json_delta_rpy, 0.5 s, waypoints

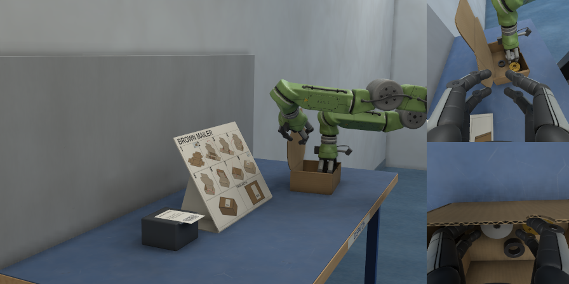R 485 -26 857, 1 0 -100, -2 100 0, 61, tips 19 -38 146, 18 39 145, -18 41 146, -18 -41 146. L 553 200 1063, 1 -77 -63, -96 17 -22, 23, tips 18 20 147, 18 -19 146, -18 -19 146, -18 20 147. Base. Camera 135 1998 1350, 37 -91 -17, -93 -38 0

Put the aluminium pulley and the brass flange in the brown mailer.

{"right": {"position": {"x": -2.5, "y": -1.1, "z": -13.7}, "rotation": {"roll": -0.1, "pitch": 0.7, "yaw": -0.1}, "grip": 0.59, "thumb": {"thumb_x": -1.1, "thumb_y": -3.0, "thumb_z": 0.9}, "index": {"index_x": 0.0, "index_y": 10.0, "index_z": 1.9}, "middle": {"middle_x": 0.0, "middle_y": 6.6, "middle_z": 2.3}, "ring": {"ring_x": 0.0, "ring_y": -5.0, "ring_z": 2.2}}, "left": {"position": {"x": 43.9, "y": -45.7, "z": 33.3}, "rotation": {"roll": -16.7, "pitch": 15.0, "yaw": 6.6}, "thumb": {"thumb_x": 0.0, "thumb_y": 0.0, "thumb_z": -0.2}, "index": {"index_x": 0.0, "index_y": -0.3, "index_z": 0.1}, "middle": {"middle_x": 0.0, "middle_y": -0.8, "middle_z": 0.1}, "ring": {"ring_x": 0.0, "ring_y": 0.2, "ring_z": -0.3}}, "base": {"forward": 0.1, "left": 0.0, "turn_left": 0.0}}
